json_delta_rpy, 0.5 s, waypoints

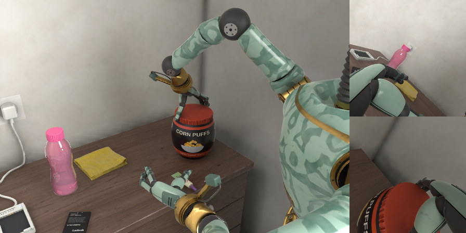R 332 -372 137, 7 4 -100, -74 -67 -8, 81, tips 3 -20 97, 18 110 89, 1 110 93. L 388 -70 140, -4 -100 -9, -100 4 0, 81, tips 13 11 103, 17 -87 105, 3 -90 105. Camera 363 538 599, 1 -89 -46, -100 -1 0

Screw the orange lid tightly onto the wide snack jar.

{"right": {"position": {"x": -0.4, "y": -2.2, "z": 0.7}, "rotation": {"roll": -0.1, "pitch": -0.2, "yaw": -5.6}, "thumb": {"thumb_x": 1.4, "thumb_y": 14.9, "thumb_z": 6.4}, "index": {"index_x": -0.2, "index_y": -0.7, "index_z": 0.7}, "middle": {"middle_x": 0.0, "middle_y": -12.9, "middle_z": 6.2}}, "left": {"position": {"x": 0.2, "y": -1.0, "z": -0.3}, "rotation": {"roll": 0.1, "pitch": 0.0, "yaw": 0.0}, "thumb": {"thumb_x": 0.0, "thumb_y": 0.1, "thumb_z": 0.3}, "index": {"index_x": 0.0, "index_y": -1.5, "index_z": -0.1}, "middle": {"middle_x": 0.1, "middle_y": -0.2, "middle_z": 0.0}}}
